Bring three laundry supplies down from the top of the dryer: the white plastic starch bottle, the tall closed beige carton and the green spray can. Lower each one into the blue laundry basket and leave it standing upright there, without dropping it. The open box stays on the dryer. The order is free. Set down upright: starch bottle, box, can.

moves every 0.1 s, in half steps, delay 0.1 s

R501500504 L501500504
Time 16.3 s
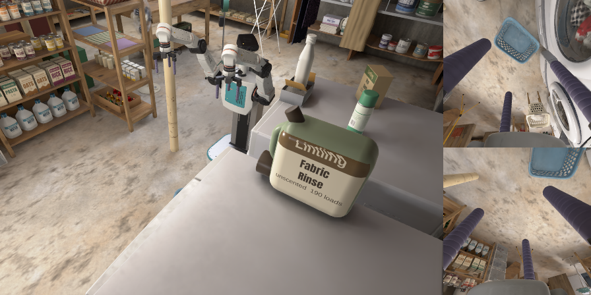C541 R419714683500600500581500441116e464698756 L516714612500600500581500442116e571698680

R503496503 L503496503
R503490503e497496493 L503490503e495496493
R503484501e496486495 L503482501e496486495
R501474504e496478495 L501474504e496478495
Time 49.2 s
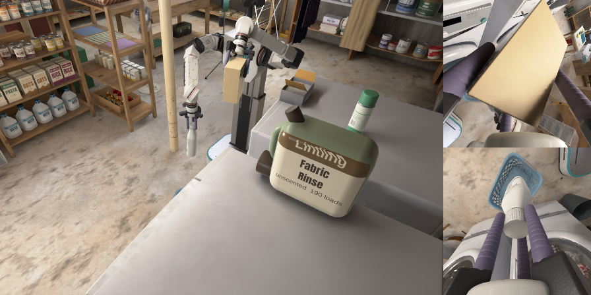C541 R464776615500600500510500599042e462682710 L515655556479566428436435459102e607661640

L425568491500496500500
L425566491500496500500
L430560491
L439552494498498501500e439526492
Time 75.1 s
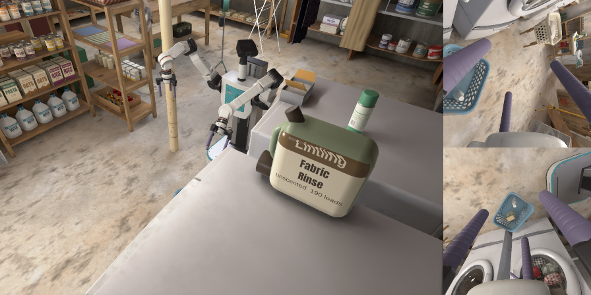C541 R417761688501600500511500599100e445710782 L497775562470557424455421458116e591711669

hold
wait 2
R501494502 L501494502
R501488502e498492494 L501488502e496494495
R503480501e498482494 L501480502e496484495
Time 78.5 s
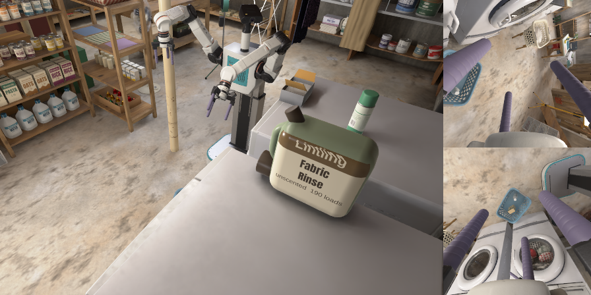C541 R417700688501600500511500599100e446651782 L497714562470557424455421458116e592651669

R501460502e497462493 L501458502e493464494
R501458502e499462492 L501456504e493462494
R501458502e499462492 L501458504e494464496
R503458503e499462492 L503458503e493466494
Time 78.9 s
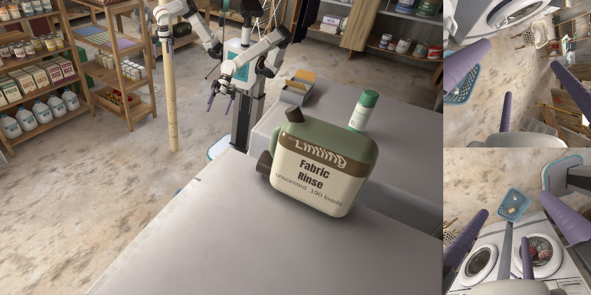C541 R417691688501600500511500599100e446642782 L497705561470557424455421458116e592642669

R503458503e499462492 L503458501e495466493
R503458501e497462493 L503458501e493464494
R501462502e495462493 L501464502e491464495
R501470504e493464494 L501470502e491464493
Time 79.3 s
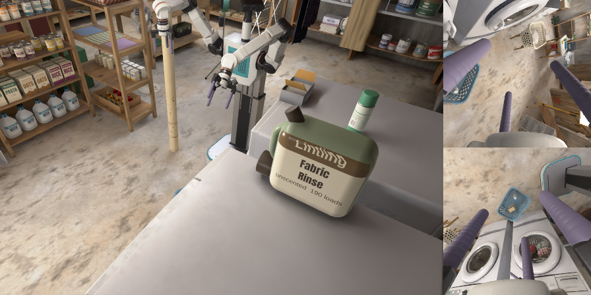C541 R417682688500600500511500599100e446633782 L497696561470557424455421458116e592633669

R501478504e495474493 L501478504e493476492
R501486502e499486492 L501484504e495488493
R501492502e499498492 Le496500495
R503494501 L503494501
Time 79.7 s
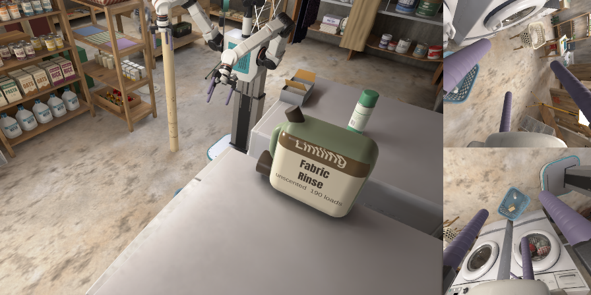C541 R417677688501600500511500599100e445626782 L497691562470557424455421458116e591627669

hold
hold
hold
L513478490494500500500
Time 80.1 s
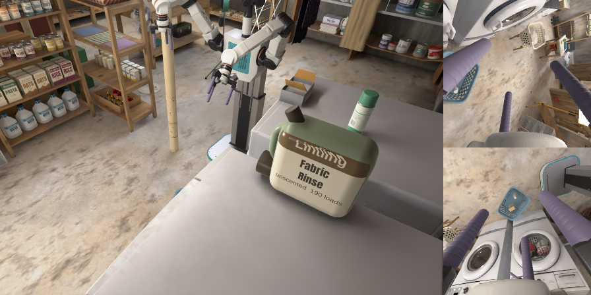C541 R417677688501600500511500599100e445626782 L497691561470557424455421458116e591627669

L525456477485498500500
L536436466476498499500
L541424458471498499500e502490516
L546416454470498499500e506494510
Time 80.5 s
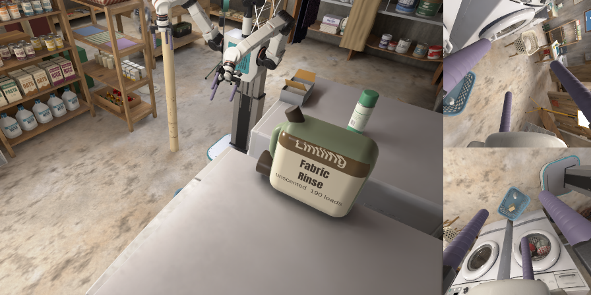C541 R417677688501600500511500599100e445626782 L502681555471547417455416469116e592624672

L549412450467498498500e509496505
L552412451465498499500e514500497
L552412451466498501500e523508488
L557414454470498499500e535514480
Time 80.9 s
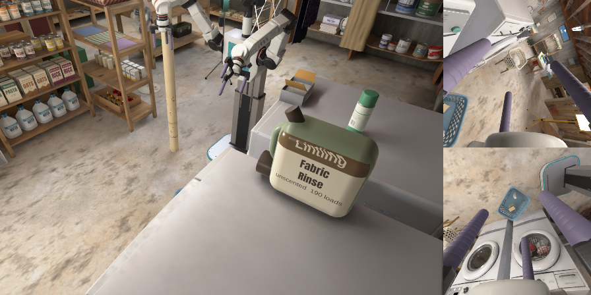C541 R417677688501600500511500599100e445626782 L513662544472525407454412490116e596623674

L565420457474498500500
L573428462478500500500
L580436468485502500500
L586444472489504500500
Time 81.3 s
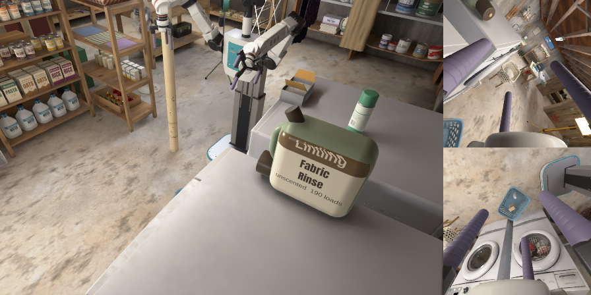C541 R417677688501600500511500599100e445626782 L527646534473509404454411505116e606625671

L590452477494506502500
L593460480500506500500
L595464484502506499500
L594464486504506500500
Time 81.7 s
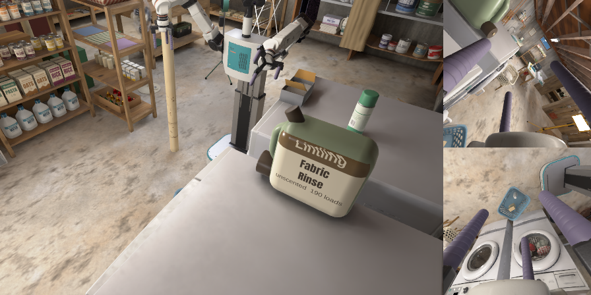C541 R417676688500600500511500599100e445626782 L548636528469506405454412509116e618627673

L595468484505508502500
L593464484504508500500
L595468486504506500500
L592466487504506500500e478496498
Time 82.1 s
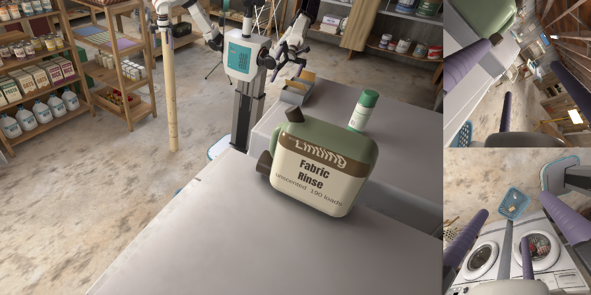C541 R417676688500600500511500599100e445626782 L569629524463510408455411509116e618623679

L595470486504504499500e492506486
L600478486502502499500e507514480
L602492485e512518476
L603508487498496501500e515518479
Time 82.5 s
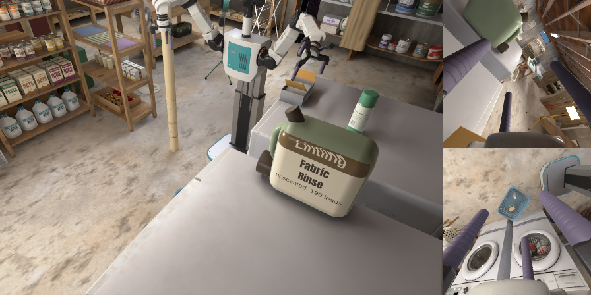C541 R417677688501600500511500599100e445626782 L590624520460512409455411508116e617624678

L599518489496494500500e519516484
L596528492495490498500e525516488
L594540493493486499500e526514490
L592544493493486499500e522516489
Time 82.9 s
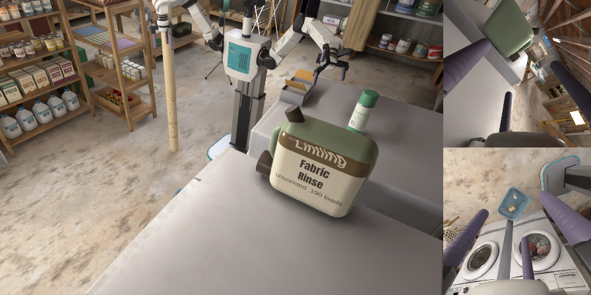C541 R417677688500600500511500599100e445626782 L613630517465510407454411508116e623627675

L592546493493486499500e518516486
L592546493491486499500e512516482
L591546491492486497500e504518477
L584542494493486499500e498518473
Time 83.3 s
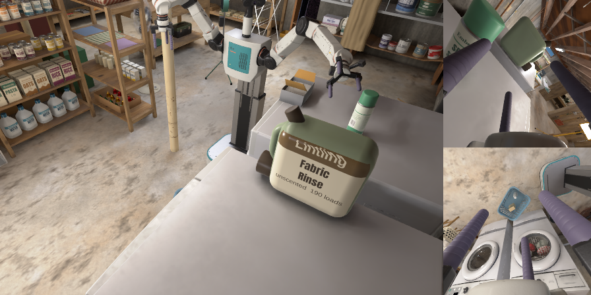C541 R417676688500600500511500599100e445626782 L634641515475504403453412508116e627630673

L574534496493488499500e491518473
L555524497495490498500e487516473
L537514500496492500500e484512476
L517504504e487506484
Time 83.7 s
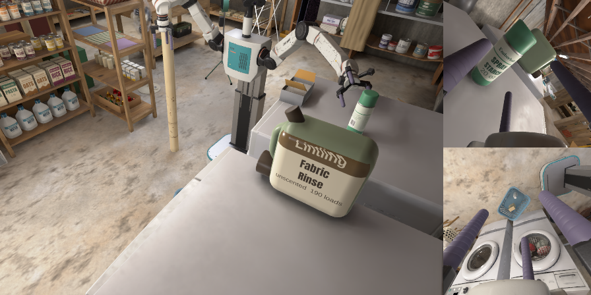C541 R417677688500600500511500599100e445626782 L648649513483501402451413508116e626633668

hold
L500496504
hold
hold
hold
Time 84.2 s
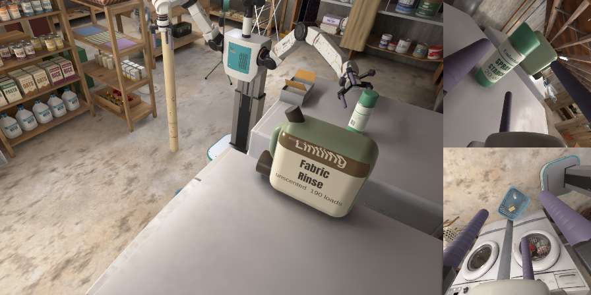C541 R417677688500600500511500599100e445626782 L650649513484500401451413508116e625634667

L498496505
hold
L499494507
hold
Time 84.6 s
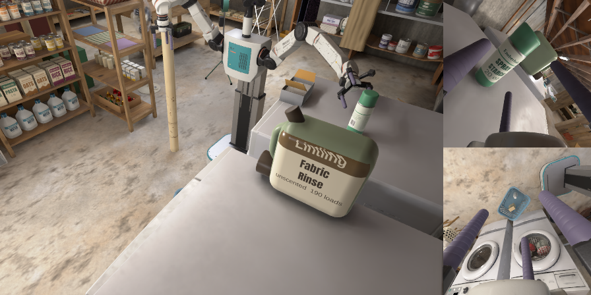C541 R417677688500600500511500599100e445626782 L649650513484500401451413508116e625634667

hold
hold
L495504487e483516473
L492512469e470530452
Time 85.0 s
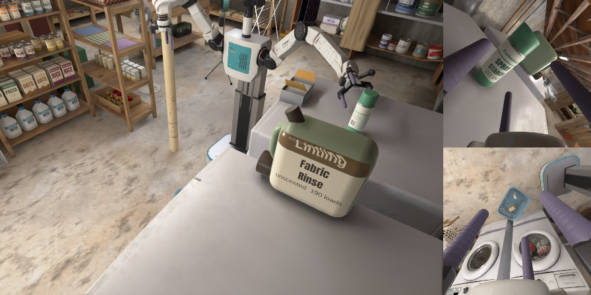C541 R417676688500600500511500599100e445626782 L649649513484500401451413508116e625633667

L488520453
L488524449
L491524450
L492520454
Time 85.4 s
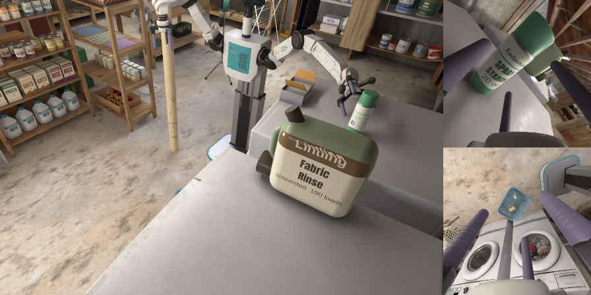C541 R417677688500600500511500599100e445626782 L647655501484500401451413508116e621641657

L493516462
L496512469
L497508475
L497508482
